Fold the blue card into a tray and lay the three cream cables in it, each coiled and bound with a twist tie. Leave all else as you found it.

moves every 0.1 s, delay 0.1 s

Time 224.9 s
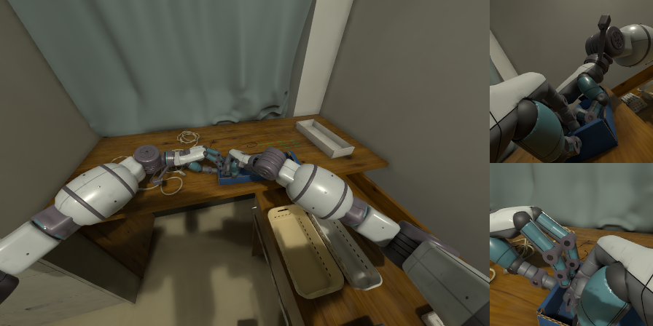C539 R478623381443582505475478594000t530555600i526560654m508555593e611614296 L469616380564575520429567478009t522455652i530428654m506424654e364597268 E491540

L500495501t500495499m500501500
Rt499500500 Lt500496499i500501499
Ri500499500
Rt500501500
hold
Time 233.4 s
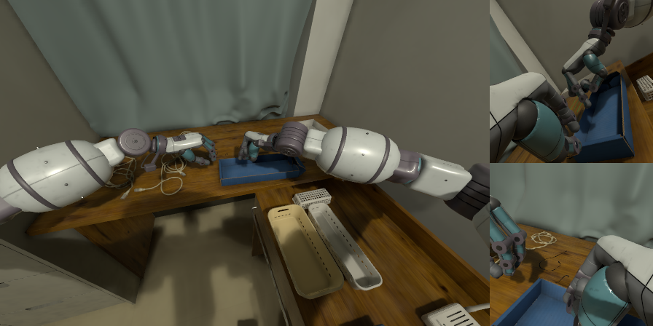C540 R497605387453588509473476593000t529554600i526559653m508555593e633570306 L463603378542587526426550455008t521456653i530428654m506428654e350570266 E491540

Re501492502
hold
R500500500
hold
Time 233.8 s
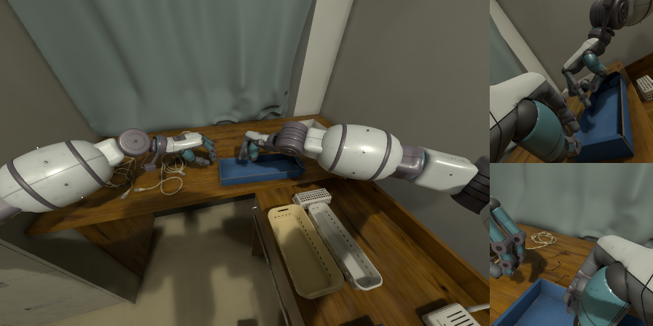C540 R497605387454588508473477593000t529554600i526559653m508555593e634565306 L463603378542587526426550455008t521456653i530428654m506428654e350570266 E491540

hold
Rt500501502i500503501
Rt500500516i498519504m500501511
Rt496482543i497543505m498515538
Rt493448551i501559501m497541556
Rt493435535i504545498m498565547
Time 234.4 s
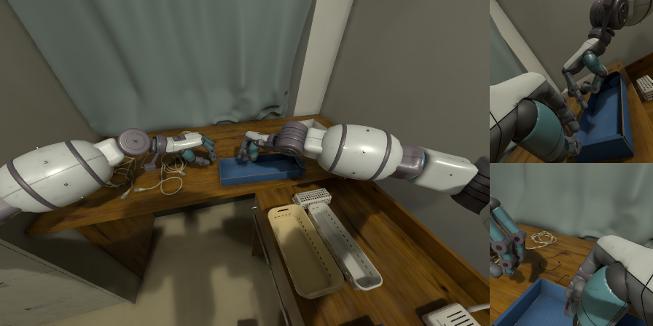C540 R497605387454588508473477593000t529554618i524577658m508555607e634565306 L463603378542587526426550455008t521456653i530428654m506428654e350570266 E491540

Rt496453513i506531495m499557524
Rt499476498m500537505
Rt500490498m500517500
Rt500494498
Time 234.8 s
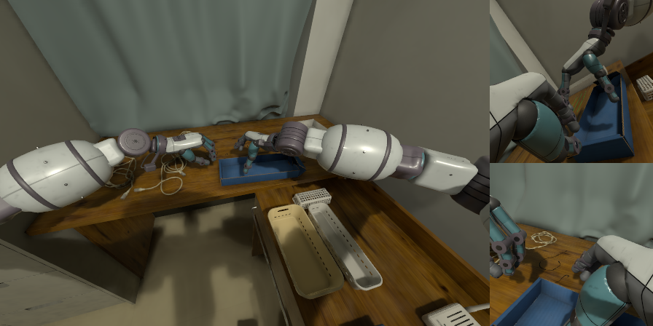C540 R497605387454588508473477593112t522492654i529627654m505622655e634565306 L463603378542587526426550455008t521456653i530428654m506428654e350570266 E491540

hold
hold
Lt507497500i500492502m500498501
Lt536484495i502464503m499484506
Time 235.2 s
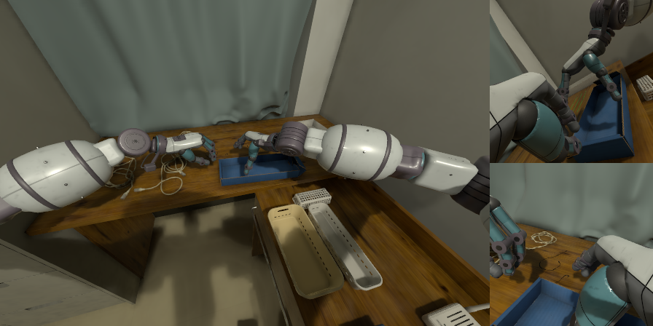C540 R497605387454588508473477593119t522486652i529629654m505630655e634565306 L463603378542587526426550455008t521456653i530428654m506428654e350570266 E491540

Lt557463479i505425489m499436504
Lt555445460i506415472m500404486
Lt525436448i506433465m501411472
Lt495447454i503465474
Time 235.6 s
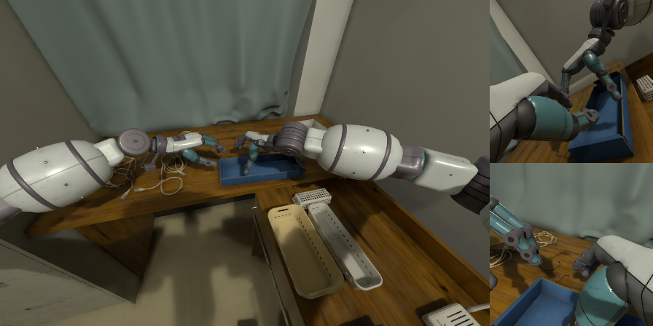C540 R497605387454588508473477593119t522486652i529629654m505630655e634565306 L463603378542587526426550455040t578425636i534360648m505369661e350570266 E491540

Lt486470474i501489490m501480485
Lt489489492i498505505m500493493
Lt497509507i491532524m499528516
Lt493527516i488571534m499587518
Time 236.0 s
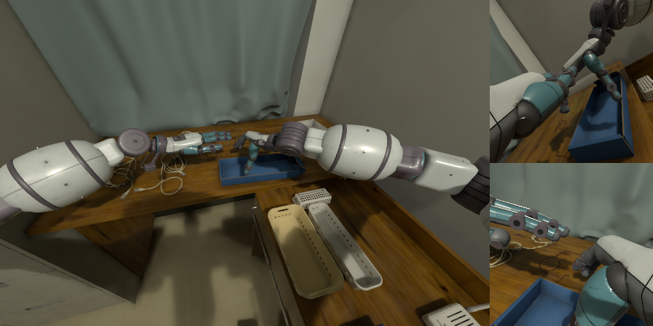C540 R497605387454588508473477593119t522486652i529629654m505630655e634565306 L463603378542587526426550455031t576374592i537328625m506317633e350570266 E491540

Lt481545515i491598524m502620479
Lt465555503i497580508m503595444
Lt466546494i500544497m504544444
hold
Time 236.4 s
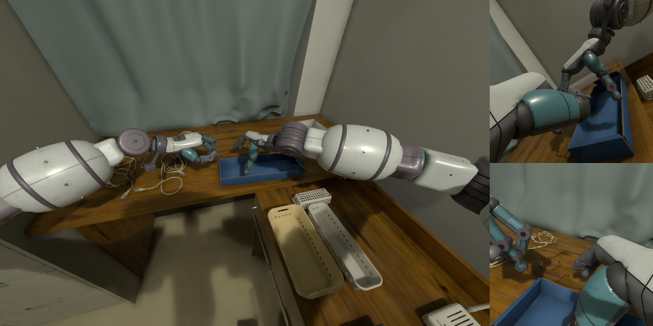C540 R497605387454588508473477593119t522486652i529629654m505630655e634565306 L463603378542587526426550455000t556414608i524421658m507437622e350570266 E491540

Lt486513494i500505499m500502492
Lt490505494
Lt496501497m500500499
Rt500505502i500497501 Lt498501498i500502499
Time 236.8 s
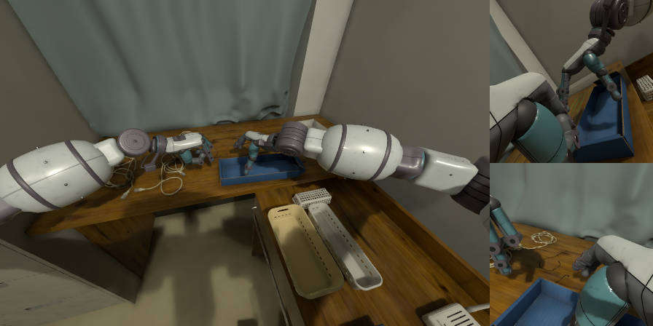C540 R497605387454588508473477593119t522486652i529629654m505630655e634565306 L463603378542587526426550455000t532445602i525438654m508446593e350570266 E491540

R509498501501496499500t499510502i500494501m500496500 L505500501498496500500
R521497503503492497500t500513502i500491501m500493500 L512500503496490499500i500502500
R531495505505489497500t500513500i501490500m500490500 L518498503495487499500i500503499
R533495505505488497500t500510500i501490500m500489500 L520498502494486499500e504486511
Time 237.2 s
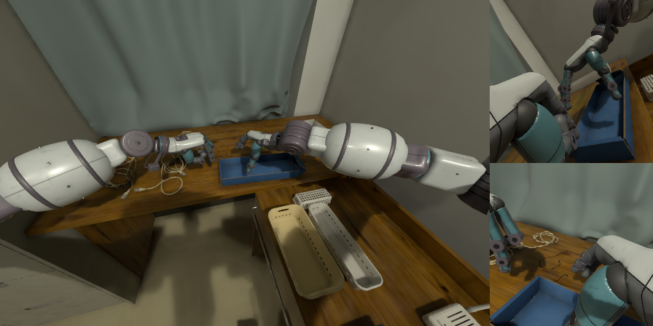C540 R500605387454589508469476592113t522493653i529624655m506628655e637562304 L465603378542587526428549451000t530445600i526440653m508446593e350567267 E491540

R533494506506488496500t499509500i500490500m500489500 L520499503494486499500i500501500e508502511
R532494506506488496500t499509500i500490500m500489500 L519500504494485499500e512519510
R533495506505487496500t500510500i500489500m500489500e515477487 L519500505494485499500i500498501e516529511
R537494507505486495500t500509500i500490500m500489500e514479487 L521499506493483498500
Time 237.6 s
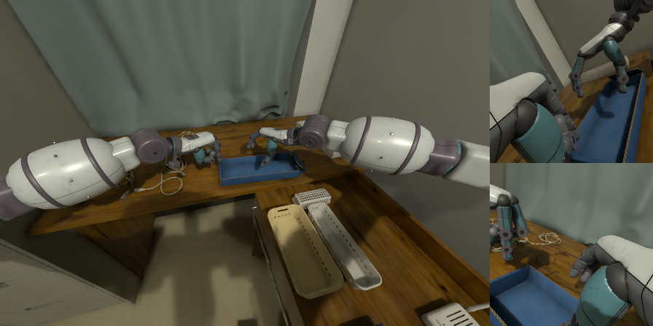C539 R515603389459591508450470582083t521508654i530610655m506613655e644555298 L473603379537589526442544432000t530446600i526441653m509446593e353567272 E491540

R540493507506486495500t500509500i500489500m500488500e513491485 L523499505493482498500
R542493507507485495500t500508500i500489500m500488500e511509484 L525499506492480499500
R545493508508483495500t500508500i500489500m500488500e510516484 L527498507492479499500
R546495507508481495500t500508500i500494500m500489500 L530500507491479499500
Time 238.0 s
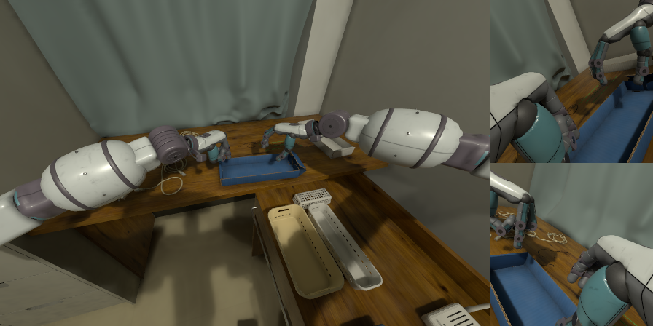C539 R531600392464593508433468567059t521518654i530596655m506598655e650551292 L482602382533591525463537415000t530446600i526440654m509446593e362577279 E491540

R545495507508481495500t500509500i500494500m500495500 L531500508492480498500
R541497506507482497500t500503500i500496500m500495500 L534500507493482498500
R537500505506483499500t500504500 L536502507494485497500
R532504504505483501500t501505499i500495499m500497499 L538503507495488497500e542510526
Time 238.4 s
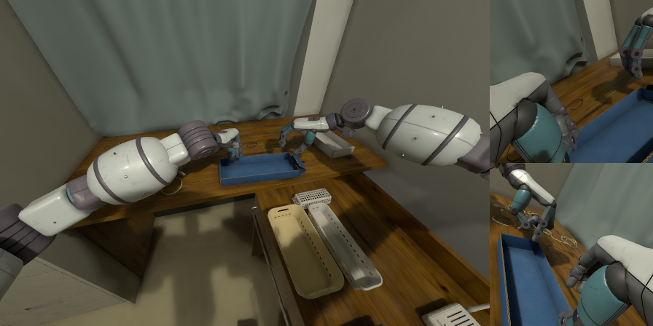C540 R550598395467594510416466543040t521527654i530588655m506589655e653556287 L495602385530593523489527404000t530446600i526440654m509446593e378585291 E491540

R526508503504484502500t500502500i500499500m500499500 L540504507497491496500e539509522
R520512502503485504500 L541504507498495495500e537510518
R516514501502486506500t500499500 L542505507500498494500e535512514
R513514500501486507500i500501500 L543505508501499494500e534512511
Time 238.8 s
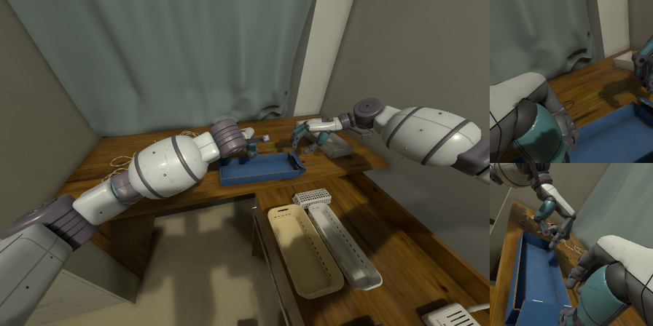C540 R561600396461592509410460520036t521530654i530585655m506586654e651560288 L512603388533592522504522403000t530446600i526440654m509446593e394589300 E491540

R512515499501486507500 L543505507501500494500e533513509
R510513500501489507500 L537504506501500494500e528511507
R506509500500494504500 L520503503
L506500501
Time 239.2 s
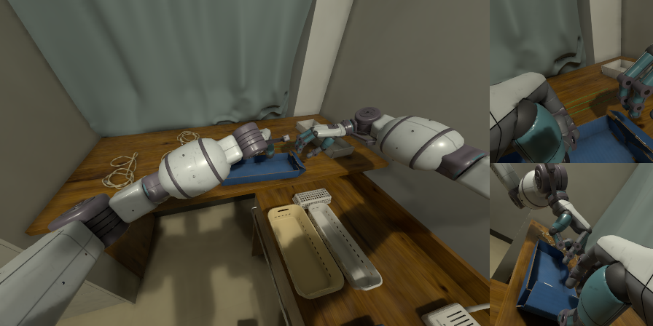C540 R566606395450587502413450503036t521530653i530586655m506586655e647567291 L529605391540589523506522403000t530446600i526440654m509446593e408594304 E491540

L499499499
R498499499500500499500
hold
hold
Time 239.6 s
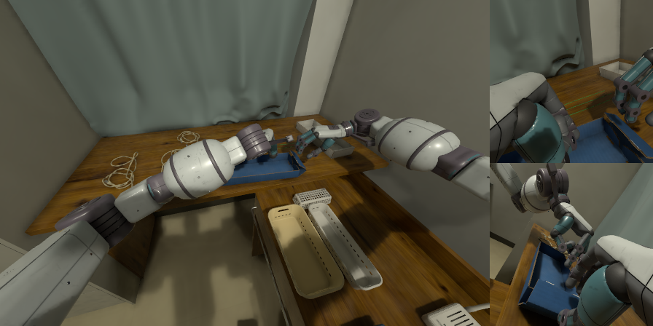C539 R567606395450586502414450501036t521530653i530586655m506586655e646567292 L531605391541588523507523403000t530446600i526440654m509446593e409594305 E491540

R501502501 L500501501
hold
hold
hold
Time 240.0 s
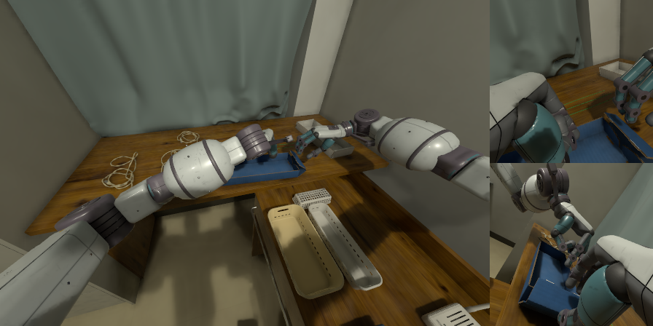C540 R567606395450586501414450501036t521530653i530586655m506586655e646568292 L531605391541588523507523403000t530446600i526440654m509446593e409594304 E491540

hold
R502504500500500505500t500503500i500497500m500497500 L502512502497501501500
R503508500500500510500t500504499i500497499m500498499 L504525503494502503500
R503512500500500512500t501516496i500489497m500495498e495523496 L505532504492503503500e507501502
R502511500500500511500t500502500i500498500m500498500e493526496 L505529504493503503500e506499503
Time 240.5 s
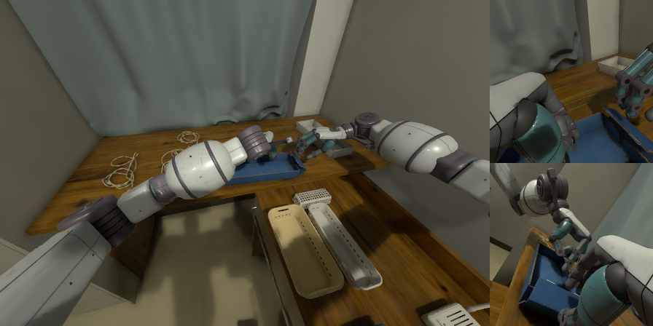C539 R567608395444583502417444501032t522532653i530584655m506584654e646570292 L532610392540590519505519402000t530446600i526440654m509446593e411595305 E491540

R500510499500500509500t500507499i500496500m500498500e493524497 L503525503494503502500
R498509499500500506500t501515496i500490498m500494499e494518498 L502522501496502502500
R495508499500500503500t500499500i500499500m500499500e494515499 L502518500
R493508499t499492502i500505501m500502501e495511499 L502515500
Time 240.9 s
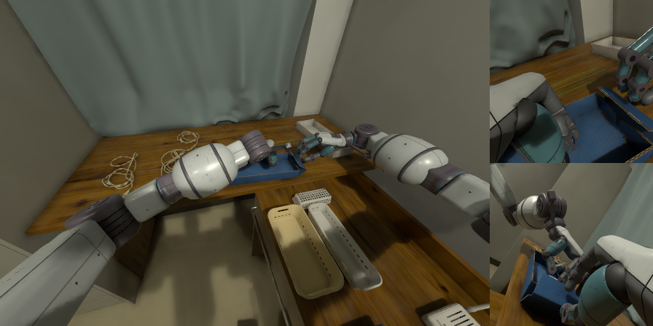C540 R567611395434575502425434501021t522539652i530579654m506582654e643580290 L533621392537592510501510401000t530446600i526440654m509446593e413595305 E491540

R490504498e497508499 L501509500
R488499498i500506501e497507500
R487498499500498500500e496505502
R488497500500497500500t500501500i500500501m500498500
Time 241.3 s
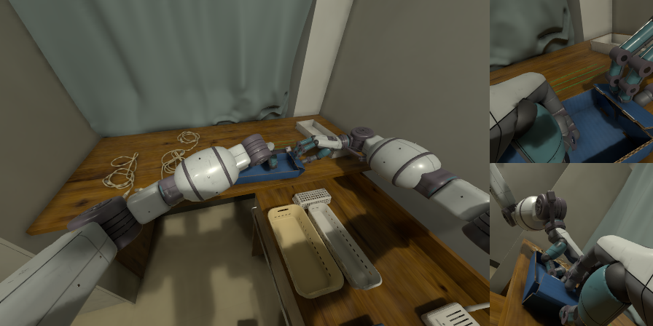C539 R563613395433575502425433501027t521535653i530582654m506582654e642584291 L533624393537592510500511401000t530446600i526440654m509446593e413597305 E491540

R488500499500496500500i500501500m500499500 Li499500500
R489501499500495500500t501507499i500496499m500498499
R492502499
Rt501506499
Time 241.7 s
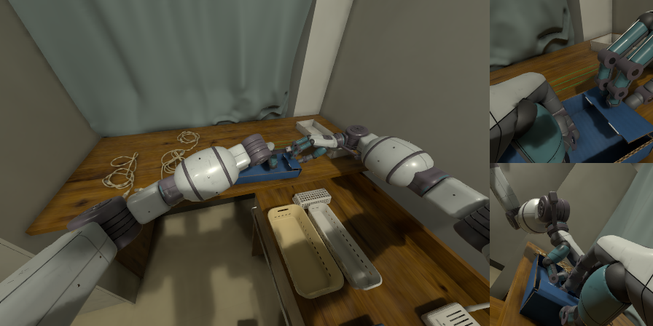C539 R558612394434575498425433496025t521536653i530582654m506581654e639585293 L533624393537592510500511401000t530446600i526440654m509446593e413597305 E491540

R500501501
hold
hold
R501502501
R501503501
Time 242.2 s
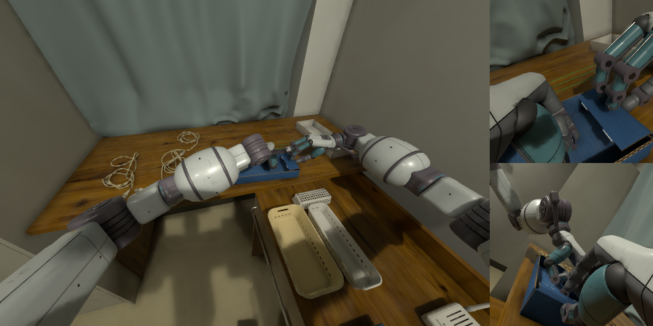C539 R557613393434575497425433496020t521539652i530579654m506580654e638585294 L533624393537592510500511401000t530446600i526440654m509446593e413597305 E491540

R502504500m500499500
R502505500
R502505500
R501505501t501501500i500499500
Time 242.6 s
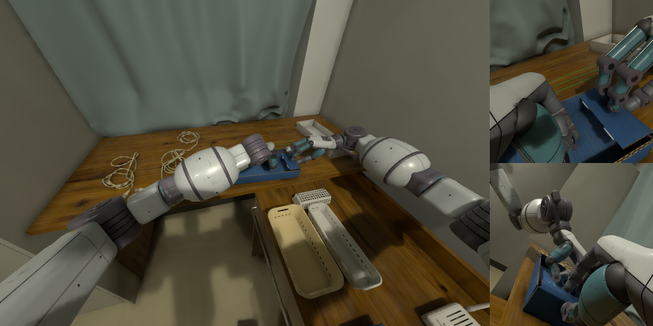C539 R558614393433575498425433496018t521541652i530579654m506579654e638585293 L533624393537592510500511401000t530446600i526440654m509446593e413597305 E491540

R502504501
R502504501 L500505500499500500500
R501503501t500501500i500499500m500499500 L502493499499500498500
L505480498500500495500i500501500
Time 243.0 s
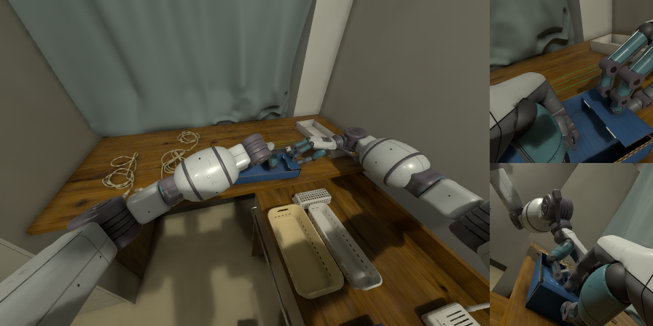C539 R559615393433575498426433496017t522542652i530578654m506579654e638586293 L533624393537592510500511401000t530446600i526440654m509446593e413597305 E491540

Rt500501500 L509471498501500493500
Rt500501500i500499500 L512473498501500492500e503497503
Rt500502500 L516485500501500492500
R500501500m500499500 L518496503501500492500
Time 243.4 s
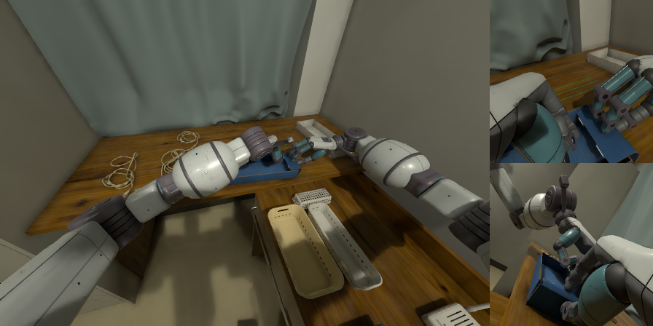C539 R559615393433575497426433496016t522542652i530578654m506579654e638586293 L538613392546588511501511401000t530446600i526441653m509446593e414596305 E491540

Ri500499500 L515508503501500493500
Rm500498500 L510515502501500495500
Ri500498500 L507518501
Rt500502500 L506517501
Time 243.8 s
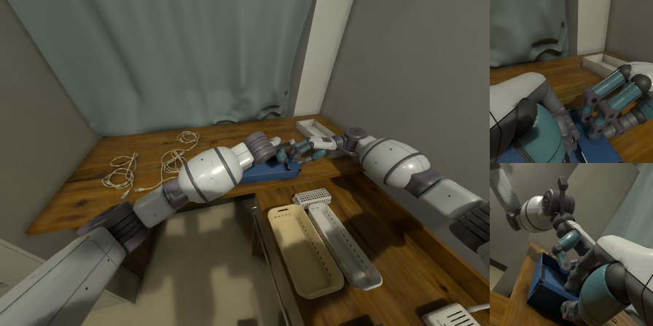C540 R559615393433575497426433496015t522543652i530577654m506578654e638586293 L543616392553584511502512401000t530446600i526441653m509446593e417601304 E491540

Rm500499500 L508519501e506506498
R499501501t500503499i500499500m500499500 L509520501i500499500
Ri500499500 L510512502
R499500500m500498500 L508507501i500499501
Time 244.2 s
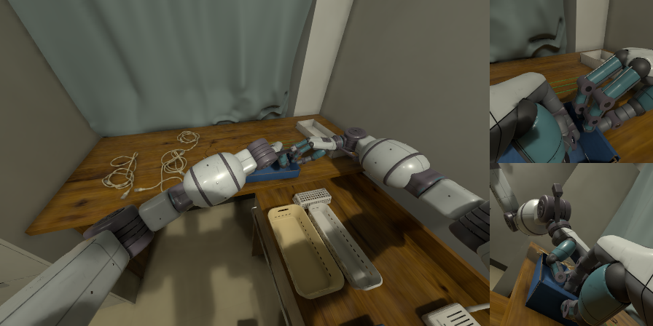C540 R558615393434575497425433496011t522545652i530576654m506577654e638586293 L547622393554583512502512401000t530446600i526442653m509446593e419603303 E491540

L507504501i499497501
R499500499t500502500 L506503501
R499501500 Li500499500
R499501500i500499500 Li500499500
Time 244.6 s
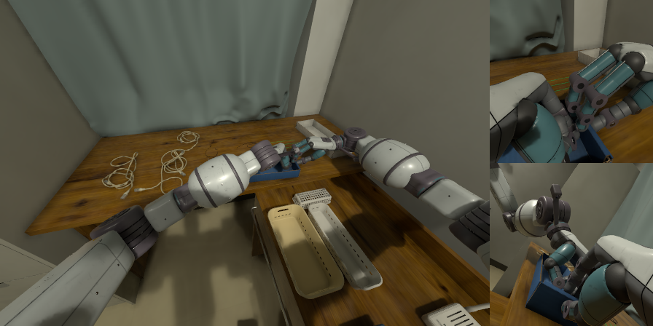C539 R558615393434575497425433496011t521544652i530575654m506576654e638586293 L549624393554584512502512401000t530446600i526441653m509446593e423604303 E491540

hold
Rm500499500 Li500498501
hold
R501499500t500503500i500499500 L501500500
R502498500m500498499 L502501500
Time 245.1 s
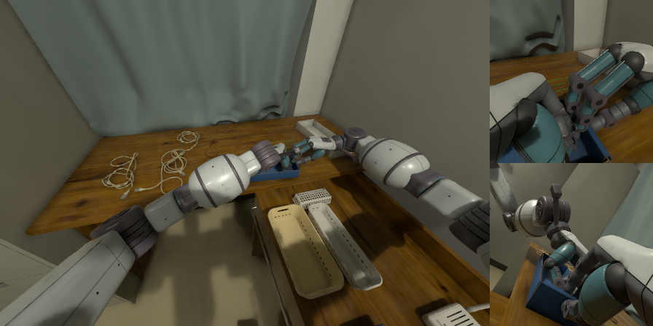C539 R558615393434575497425433496010t521544652i530574654m506576654e638586293 L549624393554584512502512401000t530446600i526441654m509446593e423604303 E491540

R501501501
R500505500t501504499i500498500 Li499499500
R499509500m500498500 L501501500
R499511500i500497499e498502501
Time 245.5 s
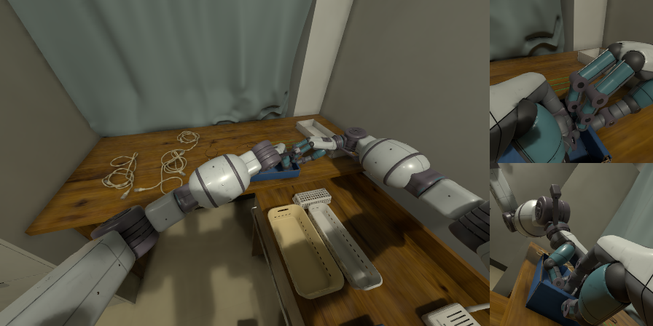C539 R559615393433575498426433496009t521545653i530574654m506575654e638586293 L550624393554584512502512401000t530446600i526440654m509446593e423605303 E491540

R498514500t501503499i500496498m500496499e497503502
R498516500499500500500i500494498m500494498e497504501
R498516500t501504499i500494498m500495498
hold
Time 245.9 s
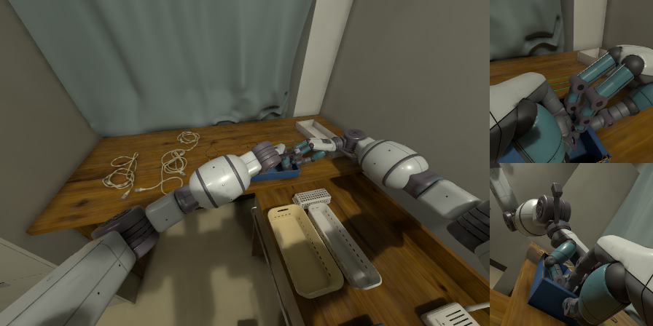C539 R559617394433574498426433495008t521549651i530577655m506578655e638587294 L550624394554584512502512401000t530446600i526440654m509446593e423605303 E491540

Rt501504499i500492498m501493498
hold
R497512500t501505499i499490497m500491498
R499504500
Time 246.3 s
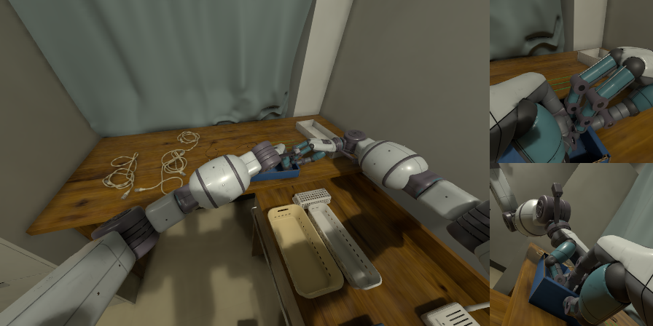C539 R559617394432574498427432495008t521550651i530578655m506579655e638587293 L550624394554583512503512401000t530446600i526440654m509446593e423605303 E491540

R502495501t502507498i499488496
R504487501499501498500 L499498501
R506480501500503496500t502511496i500490497 L496494500
R507476499500506493500t502513495i500493498m501495498 L490486498
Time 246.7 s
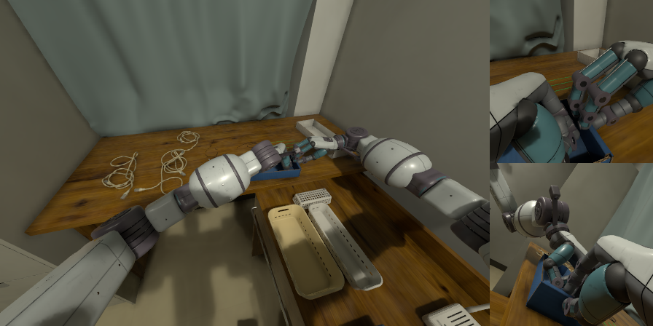C540 R560614393434575498425434497000t522552651i529570653m505573654e639585292 L550624393554583512502512401000t530446600i526440654m509446593e423605302 E491540

R505478498499510491500t501506498i500496499m501498499e522476486 L486479497500500501500i500499500
R505481497499512489500m500498499 L481478498500500503500
R505482498498513488500t499489504i500503502m500502502 L479479497499500505500e483481506
R505484498498514488500t500497501i500500501m500501501 L476480497499500506500e482479506
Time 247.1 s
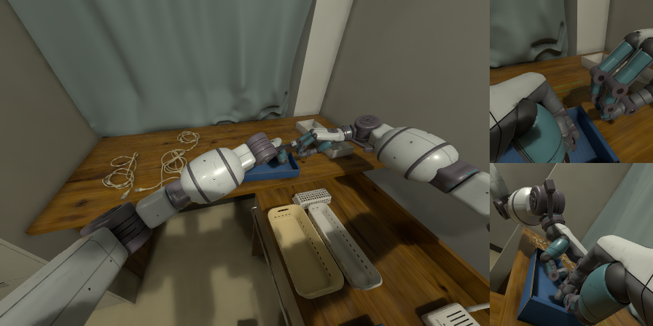C539 R563606393444582504418443507000t522554650i530569653m506570652e647576287 L545617393552584512502512401000t530446600i526441653m509446593e419601304 E491540

R504484499498515488500t499490503i500503502m500503502 L475479497499500506500e482480505
R504485498498515487500 L475480497498500506500e483481505
R503485499498513489500 L477481497498500506500
R502490500499508494500 L486489499
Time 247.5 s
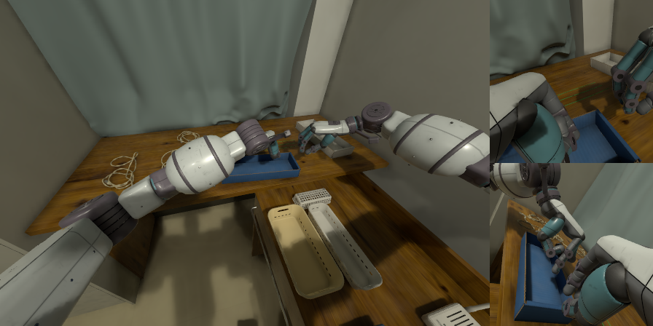C539 R566599393464592512412462529007t521545653i530572655m506572654e654565281 L533607391544589511502511401000t530446600i526441653m509446593e411593306 E491540

hold
hold
hold
hold
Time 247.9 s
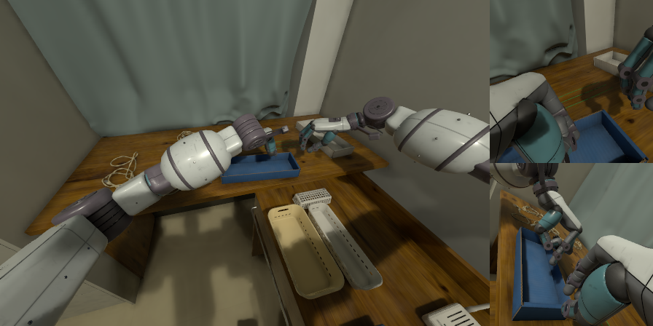C540 R566597393467594513412465533009t521544653i530572655m506573655e656562280 L530605391542590510501510401000t530446600i526441653m509446593e409590306 E491540

L500500499
R500499499 L499499499
R500499499500501499500
R500498499 L499499500500500501500
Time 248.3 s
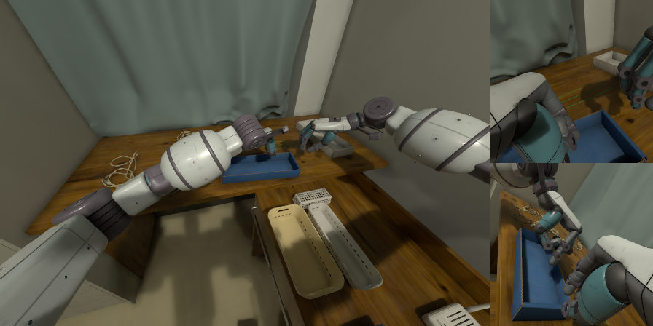C540 R566597393467594513412465533009t521544653i530572655m506573655e656562280 L530605391542590510501510401000t530446600i526441653m509446593e409590306 E491540

hold
hold
hold
R500500500499500500500
hold
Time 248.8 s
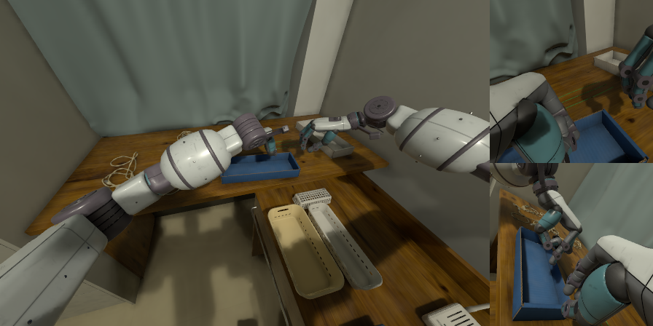C540 R566597392468594513412466534009t521544653i530572655m506573655e656562280 L530605391542590510501510401000t530446600i526441653m509446593e409590306 E491540

R497498500499501500500 L492500498501500502500
R492493502496505499500 L472499495503501507500
R486488503494508498500 L454497492505502511500e464487490
R483485503493510498500 L446497491505502513500e459483487
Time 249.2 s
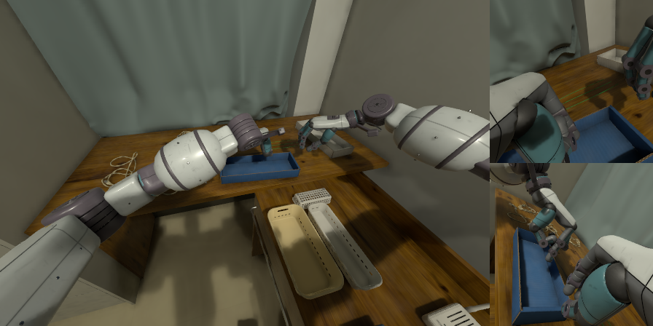C540 R564595393469595510414468539009t521544653i530572655m506573655e655561280 L522605389536593512500513401000t530446600i526441653m509446593e405589305 E491540

R483485503493510498500 L446497491505502513500e460483486
R485485504493510498500 L448498491504502513500e462484484
R485487504492510498500 L449499491504502513500e463485483
R485486504492510498500 L449498492504502513500e465485482
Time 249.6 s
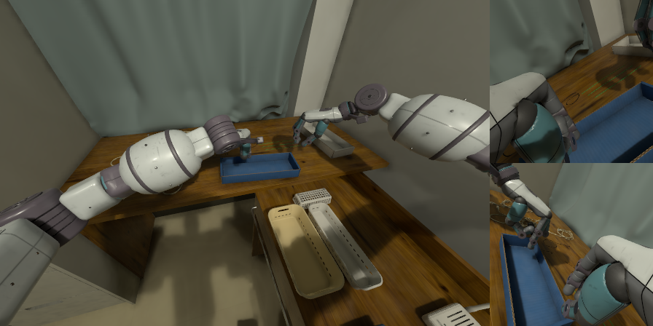C539 R558589394473596504420475554009t521544653i530572655m506573655e653558285 L499604386519596519494520402000t530446600i526441653m509446593e388583299 E491540

R485487503492510498500 L451502492504502512500e467488480
R485486502493511498500 L458507493503502509500e472492480
R485488500492512499500 L465513495501501506500e477498480
R487489499491513500500 L472518496e481503481
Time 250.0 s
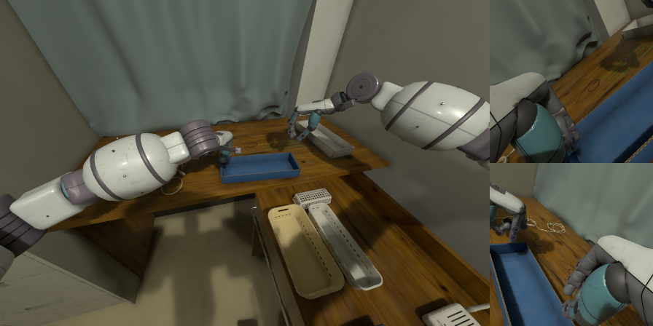C539 R551583395476597497429484569009t521544653i530572655m506573655e651555290 L480606383505597524487524404000t530446600i526441653m509446593e374578291 E491540

R489491499492511500500 L480518498500500501500e486505484
R493496499495506500500 L490512499e492504491
L497503500
hold
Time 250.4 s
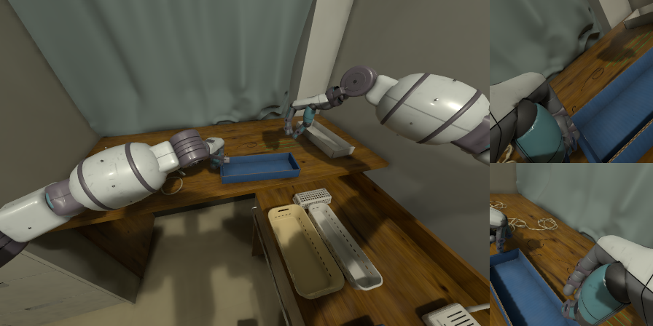C540 R547580394474596490438491578009t521544653i530572655m506573655e649553293 L473611382503597524487524404000t530446600i526441653m509446593e369579285 E491540

hold
hold
hold
R500499499 L499500500
